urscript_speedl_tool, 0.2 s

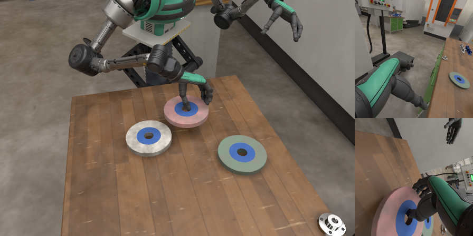R 65 607 739, 23 93 -28, 83 -4 56, 50, tips 13 14 124, 22 79 125, 5 78 125, -12 73 122, -28 74 109. L 377 466 972, -34 66 -67, -85 9 52, 96, tips 15 12 123, 21 -106 124, 4 -106 125, -13 -107 122, -28 -104 102. Camera 678, 0 67 74, 100 0 0

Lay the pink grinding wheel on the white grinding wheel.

speedl(in_tool([-0.025, -0.233, 0.008, 0.25, -0.02, 0.59]), a=5) # right
rq_move(162) # right
set_thumb([0.008, 0.000, 0.004]) # right
set_index([0.000, 0.000, 0.000]) # right
set_middle([0.000, 0.000, 0.000]) # right
set_ring([0.000, 0.000, 0.000]) # right
set_little([0.000, 0.000, 0.000]) # right
speedl(in_tool([0.000, 0.000, 0.000, 0.00, 0.00, 0.00]), a=5) # left
rq_move(0) # left
set_thumb([0.000, 0.000, 0.000]) # left
set_index([0.000, 0.000, 0.000]) # left
set_middle([0.000, 0.000, 0.000]) # left
set_ring([0.000, 0.000, 0.000]) # left
set_little([0.000, 0.000, 0.000]) # left
